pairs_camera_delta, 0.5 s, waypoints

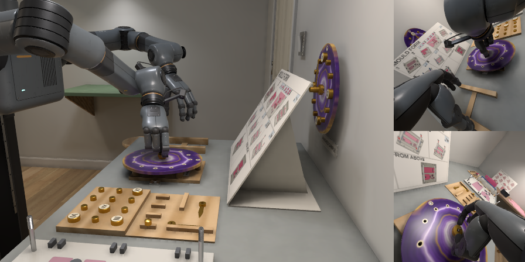R -97 66 868, 1 97 23, 13 23 -96, 11, tips 17 26 108, 25 63 109, 6 45 64, -14 43 56. L -72 -56 1081, -1 97 25, -68 -18 71, 82, tips 17 3 124, 28 -96 124, 6 -96 125, -17 -96 121. Base. Camera 313, 0 -97 -25

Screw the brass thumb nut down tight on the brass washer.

R: position x=+5 y=+4 z=-1 rotation rx=+0.3 ry=-58.6 rz=-14.0 grip=+5 thumb thumb_x=+0 thumb_y=-4 thumb_z=+1 index index_x=+0 index_y=+2 index_z=+0 middle middle_x=+0 middle_y=+0 middle_z=+0 ring ring_x=+0 ring_y=+0 ring_z=+0 | L: position x=+0 y=+0 z=-1 thumb thumb_x=+0 thumb_y=-1 thumb_z=+0 index index_x=+0 index_y=+0 index_z=+0 middle middle_x=+0 middle_y=+0 middle_z=+0 ring ring_x=+0 ring_y=+0 ring_z=+0 | base forward=+0 left=+0 turn_left=+0.0
